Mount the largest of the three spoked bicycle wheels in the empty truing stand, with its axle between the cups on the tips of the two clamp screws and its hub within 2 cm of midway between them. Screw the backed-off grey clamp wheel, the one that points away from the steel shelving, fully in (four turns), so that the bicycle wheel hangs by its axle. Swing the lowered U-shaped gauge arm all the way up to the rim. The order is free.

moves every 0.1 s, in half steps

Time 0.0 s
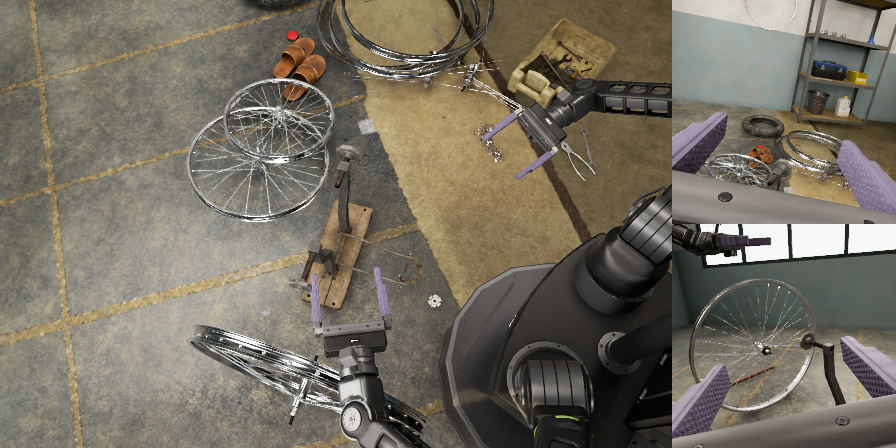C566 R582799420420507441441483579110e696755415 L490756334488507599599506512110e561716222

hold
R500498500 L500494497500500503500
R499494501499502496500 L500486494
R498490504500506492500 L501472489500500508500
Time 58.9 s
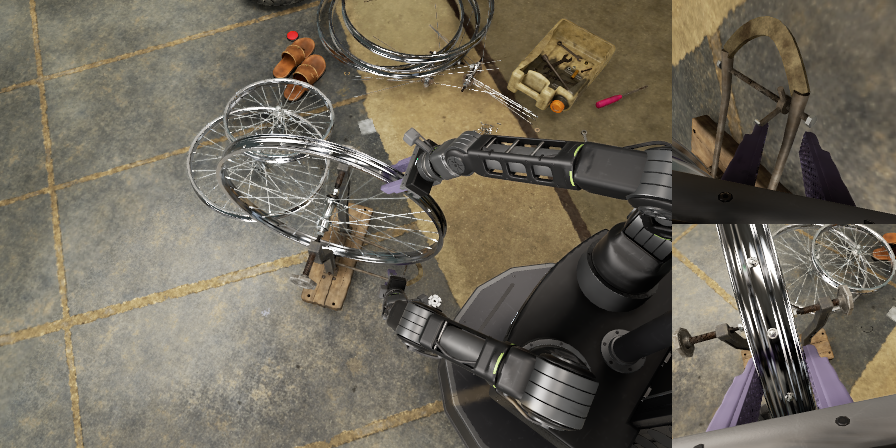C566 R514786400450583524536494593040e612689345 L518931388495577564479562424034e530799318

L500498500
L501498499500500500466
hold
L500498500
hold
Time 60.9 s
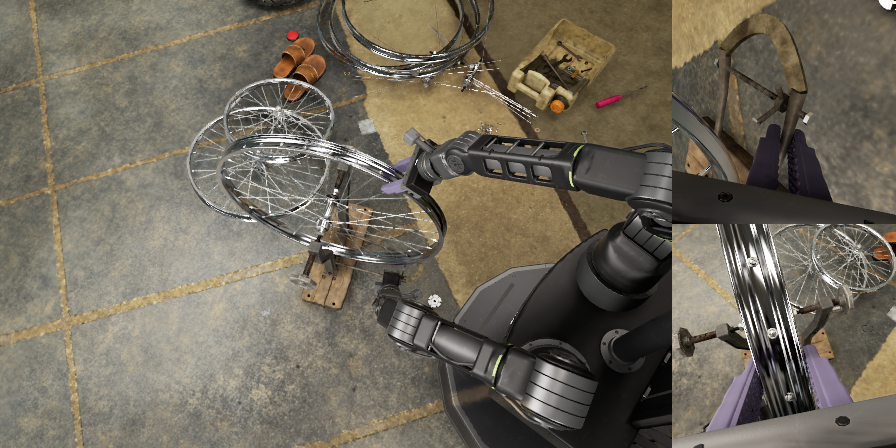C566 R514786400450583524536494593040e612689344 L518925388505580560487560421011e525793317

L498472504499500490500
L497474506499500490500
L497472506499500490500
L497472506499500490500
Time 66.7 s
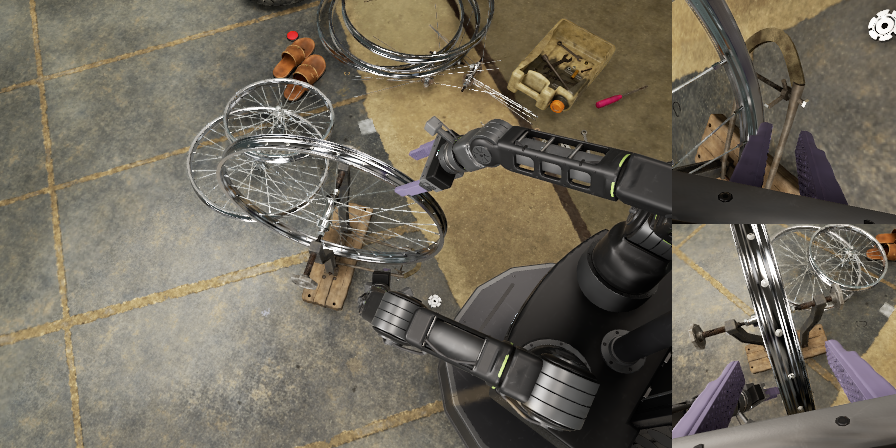C566 R522773396450583524537496593077e622687336 L515909383515580558495559420025e517775317

R477538510500500500492 L507540529
R477538510 L505534523
R478536512501500501497 L503526519
R483530510 L504516513
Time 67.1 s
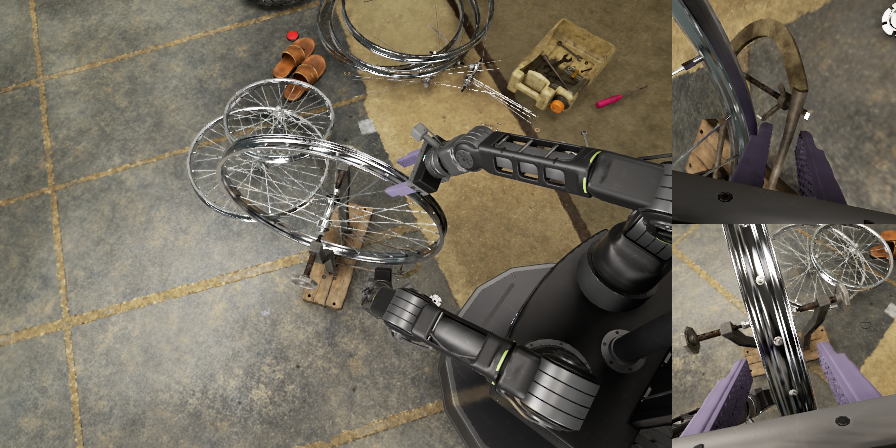C566 R517782399450583524537495593066e614689339 L517917388515580558495559419025e523785321

R485524508 L502508509
R490516504
R496508501 L507500505500500500500
R499502501
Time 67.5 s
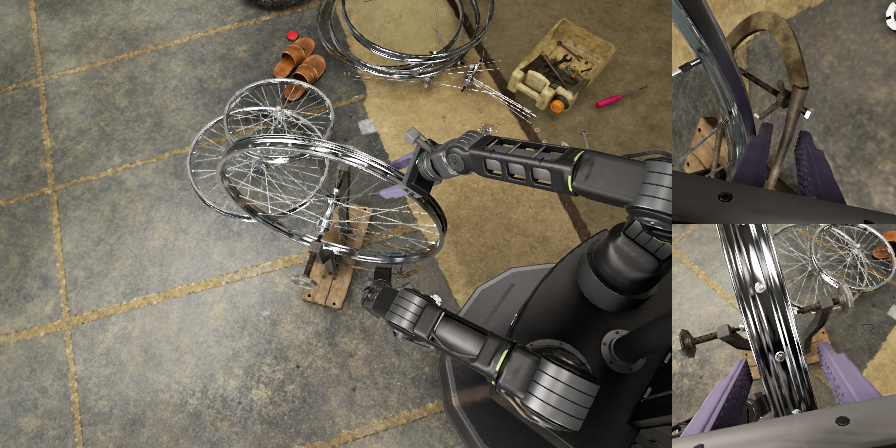C566 R514786400450583524537495593066e611690341 L516919389514580558495559419024e524786321

hold
hold
R501498499500500500460 L507498505500502500476
R501498499500500500460
R501498499500500500460
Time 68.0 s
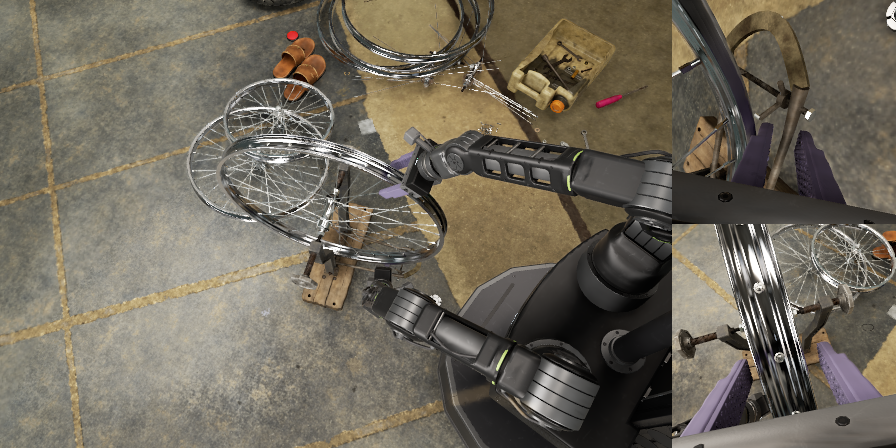C566 R514786400450583524537495593065e610690341 L516919389513581558495559419024e524786321

R503498500499500501460
R503498500499500501460
R501498499500500500460
R500498500500500500490 L503494506
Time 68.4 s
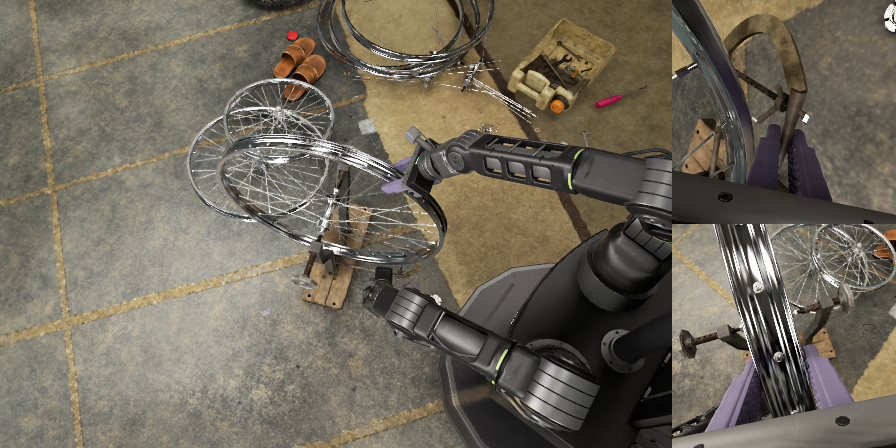C566 R514786400449583524537496593041e611690342 L517919389514581557495559419011e524786321

R501498499500500500490
R501498499500500500490
L501494504501500499500
R501496499 L500492506500500497500
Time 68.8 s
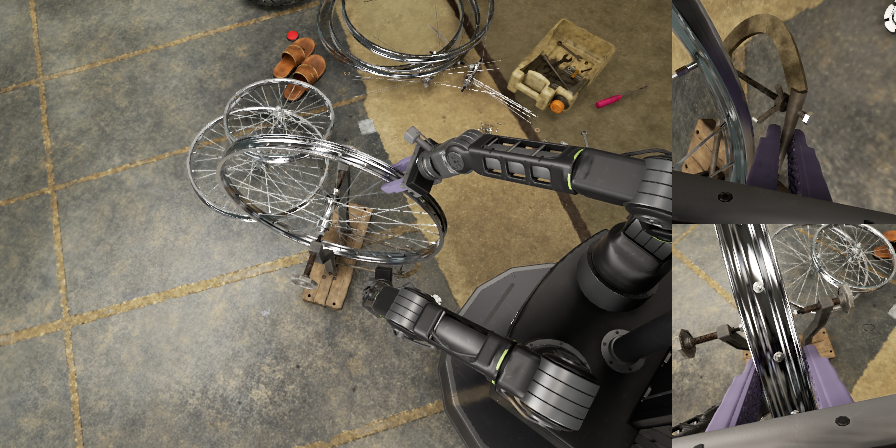C566 R514786400449583524536496593040e611690342 L517919389515581557495558419010e524786321

R504494499 L500488506500500497500
L498484507500500494500
R506492497 L498482507500500494500
L497482506502500496500
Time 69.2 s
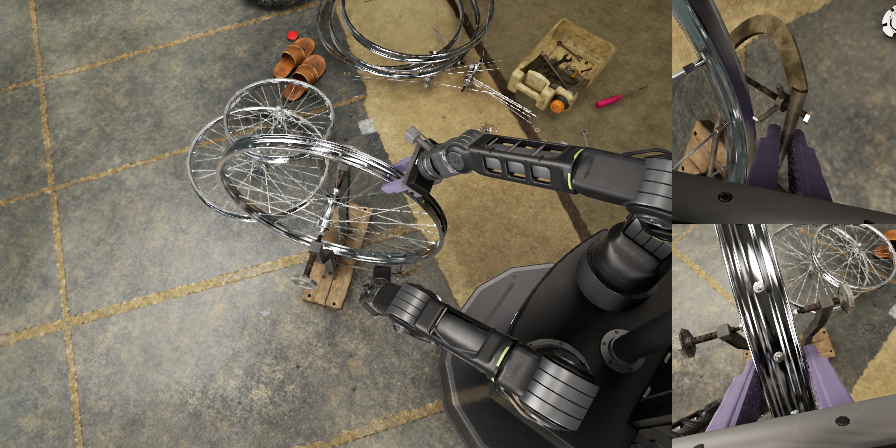C566 R514786400450583524536496593040e611690342 L517919389517581556496557418010e525785323

L497480506502500496500
L495480507
hold
hold
R501494499 L495482507503498500500
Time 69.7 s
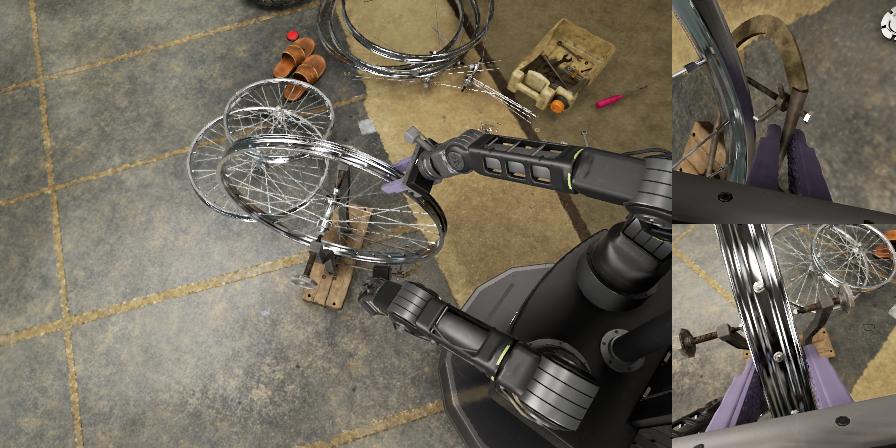C566 R514786400450583524536496593040e611690342 L517919389518581555497557418010e526785324

R501496499 L498484507
R501498499 L498486507504498502500
R501498499500502500530 L500488506504500502515
R501498499
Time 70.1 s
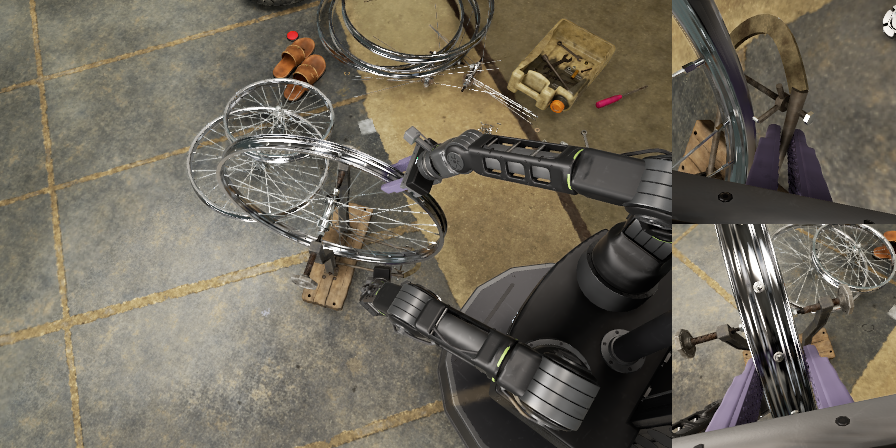C566 R514786400450583524536495593040e610690341 L517919389517581556496557418010e525785323

L500490506503500500500
hold
hold
hold
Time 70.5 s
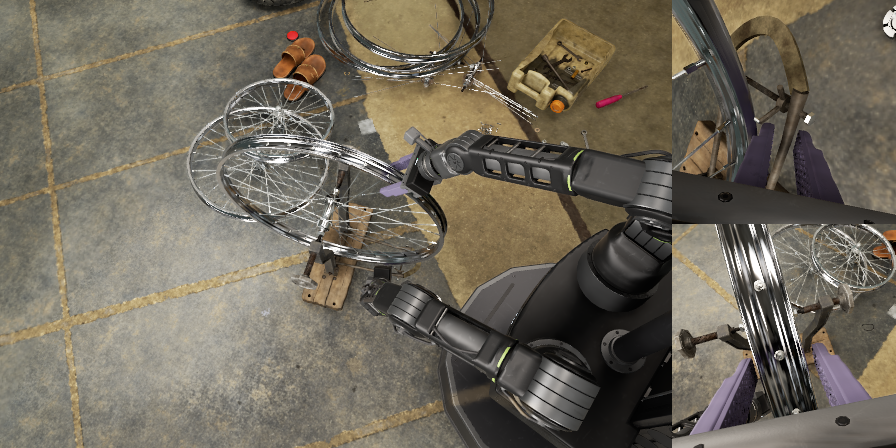C566 R514786400450583524537495593061e610690341 L517918388517581556496558418024e525785323

hold
hold
L497490506
R506490497 L497486503
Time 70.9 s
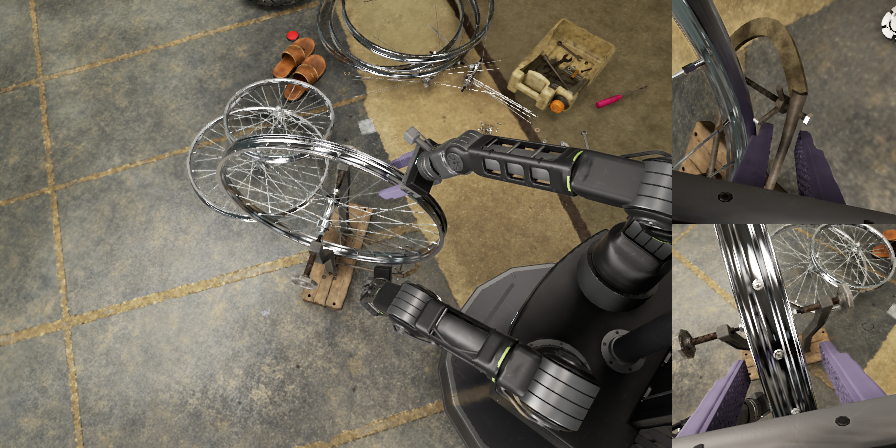C566 R514786400450583524537495593070e610690341 L517918388517581556496557418024e525785323

R512480495500500500506 L494478497503500500506
R522468491 L488466490
R530454486500500500513 L483456481503498503516
R538440482 L489450467
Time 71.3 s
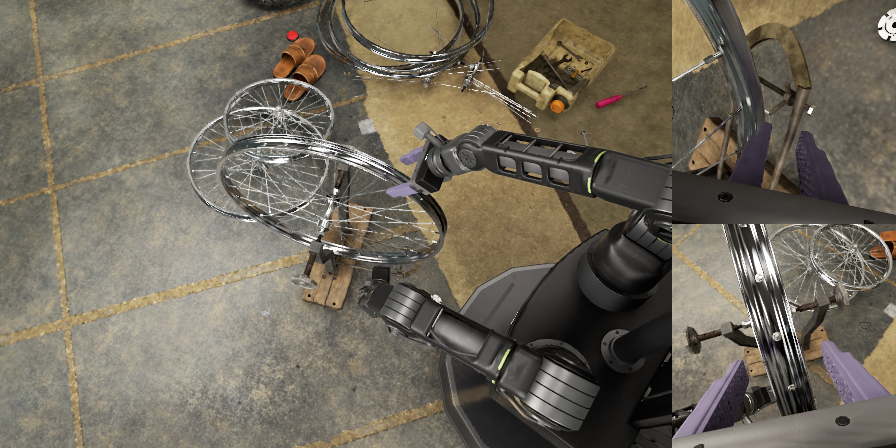C566 R519778398450583524537496593078e616688338 L516911385516581557496558419031e521778321

R542432481500500500515 L489444458501500501528
R538436482 L488440454e465438462
R532448485 L491442457500500500521
R523464490 L492452464
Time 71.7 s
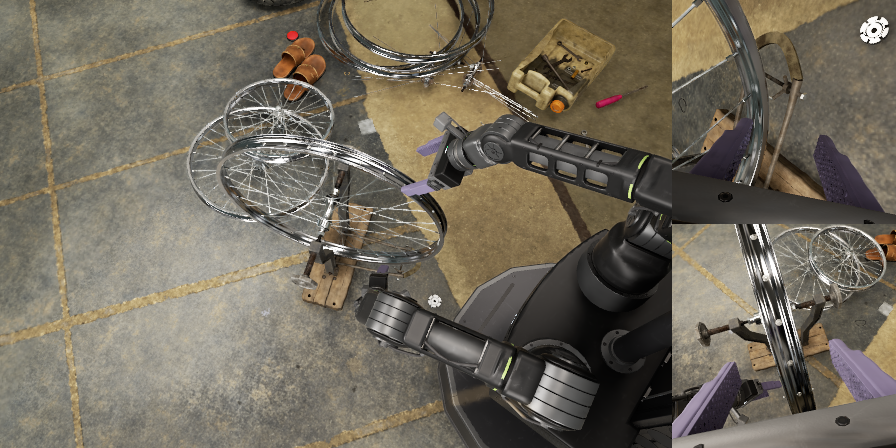C566 R527765394449583524537496593089e628686333 L513898376515581557496558419066e514765313

R514478495e511502482 L494462473500500500507
R507488499e502504487 L497474481
Re500502494 L498482489
hold
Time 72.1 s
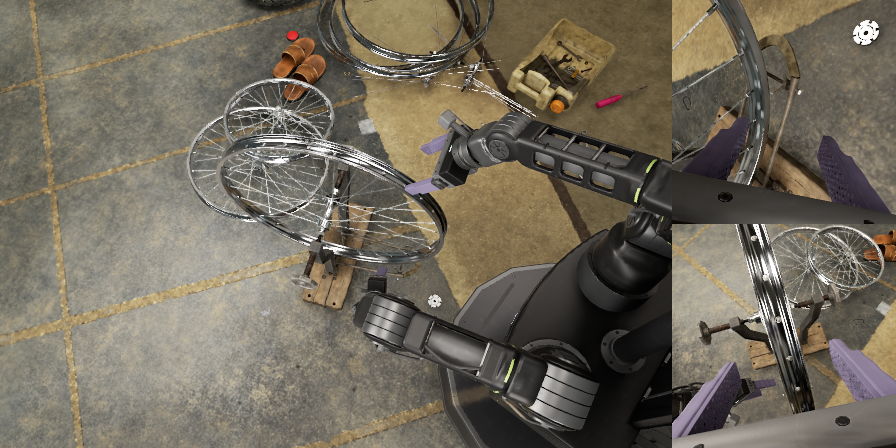C566 R528763393450583524537496593089e630687330 L512894372515581557496558419070e512758310

hold
hold
L501498499
hold
L500498500
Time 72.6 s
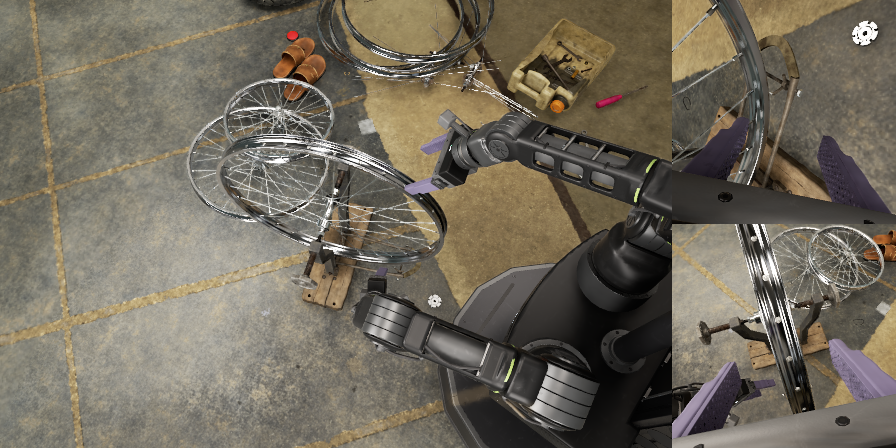C566 R528763393450583524537496593089e630687330 L512894372516581557496558419070e512758310

hold
hold
R503500500
hold
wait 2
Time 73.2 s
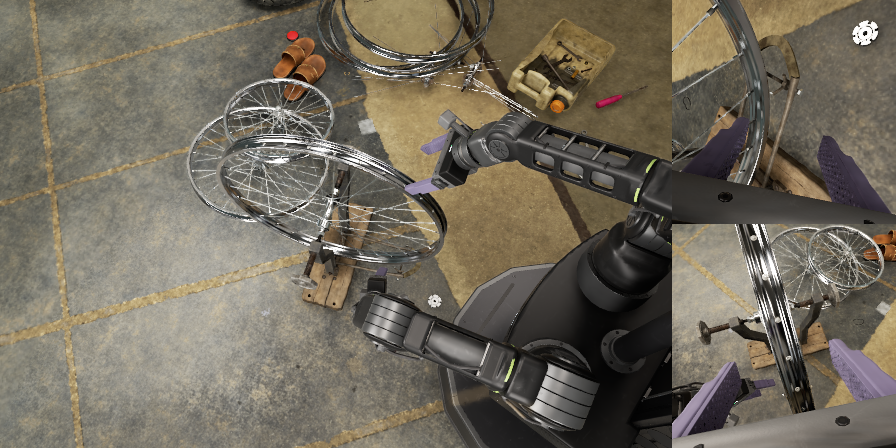C566 R528764393450583524537496593089e630687330 L512894372516581557496558419070e512758310

hold
hold
hold
hold
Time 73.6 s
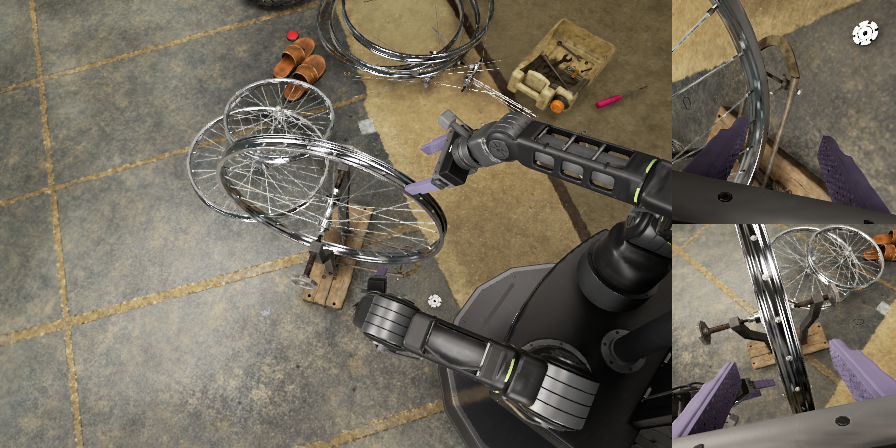C566 R528764393450583524537496593089e630687330 L512894372516581557496558419070e512758310

hold
hold
hold
hold
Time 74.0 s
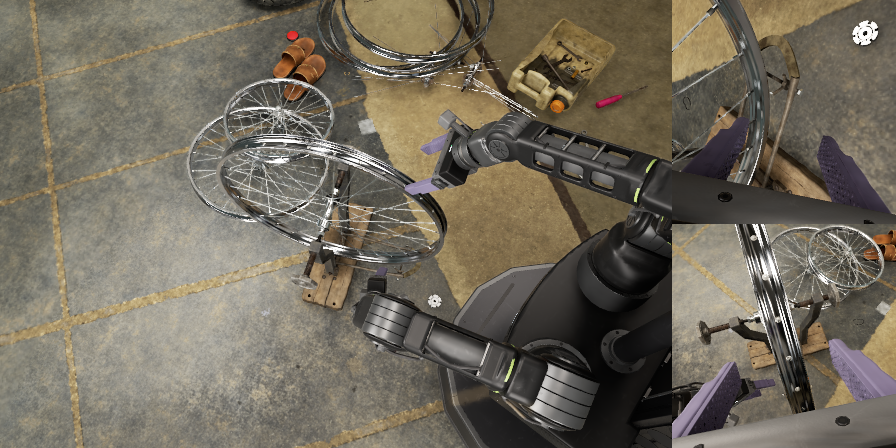C566 R528764393450583524537496593089e630687330 L512894372516581557496558419070e512758310

done
